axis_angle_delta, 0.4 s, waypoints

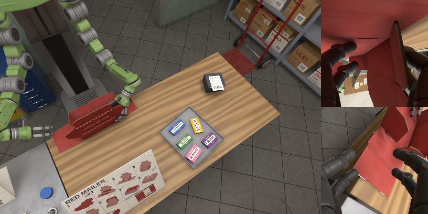R 555 -254 910, 7 78 -63, 59 48 65, 58, tips 19 -37 146, 18 37 147, -18 38 146, -18 -37 147. L 652 104 884, 32 -77 -55, 94 31 11, 56, tips 18 36 147, 18 -36 146, -18 -35 146, -18 36 147. Base. Camera 1222 31 2009, -37 28 -88, 53 84 4

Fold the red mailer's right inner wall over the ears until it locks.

right position: -1.1 -2.0 -0.7; rotation: 0.09 -0.79 0.60 17.8; gripper: 5.8; thumb: 0.0 0.1 0.0; index: 0.0 0.0 0.0; middle: 0.0 0.0 0.0; ring: 0.0 0.0 0.0
left position: 0.0 -0.1 -1.8; rotation: 0.74 -0.67 0.02 1.3; gripper: 5.5; thumb: 0.0 0.0 0.0; index: 0.0 0.1 0.3; middle: 0.0 0.0 0.0; ring: 0.0 -0.3 0.0
base: 0.0 0.0 0.0
